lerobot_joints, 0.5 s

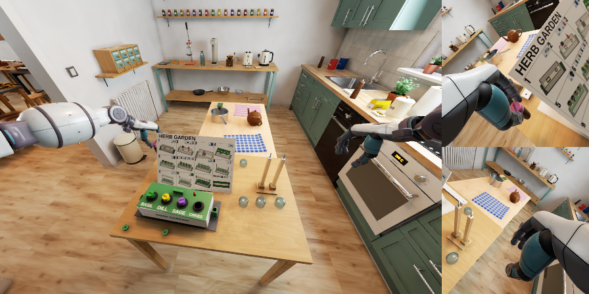R joints 109 85 -90 122 74 -60 31, 596 -403 345, 0 0 -100, 98 18 0, 45, tips 21 25 153, 34 90 155, 9 91 155. L joints 100 66 -99 82 105 -40 -26, 767 467 183, 1 0 -100, -84 55 -1, 21, tips 21 -35 153, 34 -75 155, 9 -77 155. Torso joints 530. Base. Camera 160 10 715, 75 9 -65, 12 -99 0
{"right_j1.pos": 108.8, "right_j2.pos": 84.8, "right_j3.pos": -90.5, "right_j4.pos": 122.1, "right_j5.pos": 73.8, "right_j6.pos": -59.7, "right_j7.pos": 31.3, "right_grip.pos": 38, "right_thumb_x.pos": 21.4, "right_thumb_y.pos": 24.8, "right_thumb_z.pos": 153.4, "right_index_x.pos": 33.6, "right_index_y.pos": 90.3, "right_index_z.pos": 154.9, "right_middle_x.pos": 9.3, "right_middle_y.pos": 90.7, "right_middle_z.pos": 154.9, "left_j1.pos": 99.7, "left_j2.pos": 66.0, "left_j3.pos": -99.1, "left_j4.pos": 82.1, "left_j5.pos": 105.2, "left_j6.pos": -40.4, "left_j7.pos": -25.8, "left_grip.pos": 17, "left_thumb_x.pos": 21.0, "left_thumb_y.pos": -35.1, "left_thumb_z.pos": 153.4, "left_index_x.pos": 33.9, "left_index_y.pos": -75.4, "left_index_z.pos": 155.2, "left_middle_x.pos": 9.2, "left_middle_y.pos": -76.8, "left_middle_z.pos": 154.5, "t1.pos": 530.1, "forward.pos": 0.0, "left.pos": 0.0, "turn_left.pos": 0.0}

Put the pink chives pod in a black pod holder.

{"right_j1.pos": 108.9, "right_j2.pos": 84.9, "right_j3.pos": -90.4, "right_j4.pos": 122.2, "right_j5.pos": 73.7, "right_j6.pos": -59.8, "right_j7.pos": 31.3, "right_grip.pos": 38, "right_thumb_x.pos": 21.3, "right_thumb_y.pos": 24.9, "right_thumb_z.pos": 153.4, "right_index_x.pos": 34.0, "right_index_y.pos": 90.9, "right_index_z.pos": 154.9, "right_middle_x.pos": 9.3, "right_middle_y.pos": 90.6, "right_middle_z.pos": 154.9, "left_j1.pos": 107.3, "left_j2.pos": 70.7, "left_j3.pos": -95.7, "left_j4.pos": 88.7, "left_j5.pos": 106.3, "left_j6.pos": -51.9, "left_j7.pos": -26.5, "left_grip.pos": 5, "left_thumb_x.pos": 23.1, "left_thumb_y.pos": -44.1, "left_thumb_z.pos": 151.4, "left_index_x.pos": 32.7, "left_index_y.pos": -70.3, "left_index_z.pos": 153.7, "left_middle_x.pos": 9.2, "left_middle_y.pos": -73.7, "left_middle_z.pos": 153.5, "t1.pos": 529.3, "forward.pos": 0.0, "left.pos": 0.0, "turn_left.pos": 0.0}
